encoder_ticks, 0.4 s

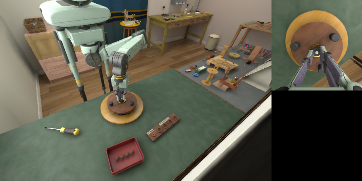R joints -68 109 76 123 67 91 -11, 604 16 93, 0 0 -100, -72 -70 0, 20. Torso joints 599. Base. Camera 1083 -218 619, -61 43 -67, 56 83 2
1271,3283,2916,3449,2809,3079,1919,20,599,0,0,2048

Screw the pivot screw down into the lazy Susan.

1267,3291,2919,3451,2806,3071,1349,20,599,0,0,2048
